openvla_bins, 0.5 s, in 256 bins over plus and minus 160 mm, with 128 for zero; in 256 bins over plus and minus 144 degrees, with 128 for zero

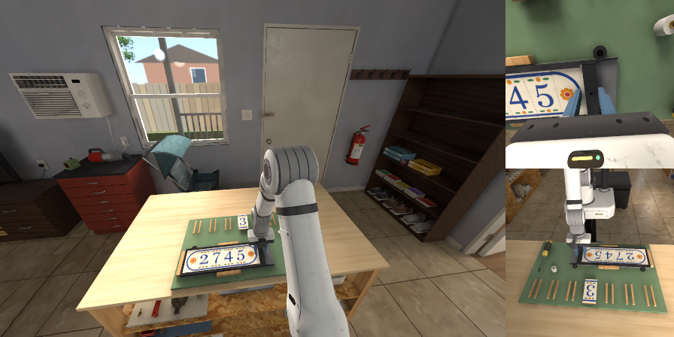R 35 381 781, 0 88 47, 99 -6 11, 32. Camera 749, 0 -88 -48

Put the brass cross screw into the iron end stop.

141 93 125 128 118 123 73
